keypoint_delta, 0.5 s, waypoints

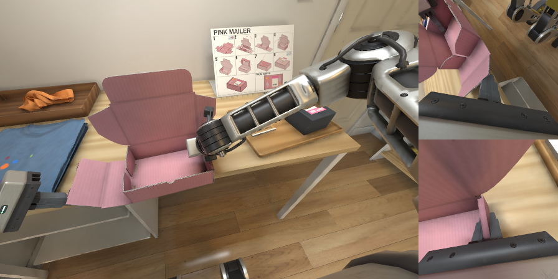R -21 405 350, -15 82 55, 96 0 27, 9. L -337 385 168, 57 74 35, -47 65 -60, 0. Base. Head -13 46. Camera 1229, 0 72 70, 100 0 0

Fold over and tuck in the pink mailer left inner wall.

R499501499505500501488500497 L577429554467518501485516493 E504499
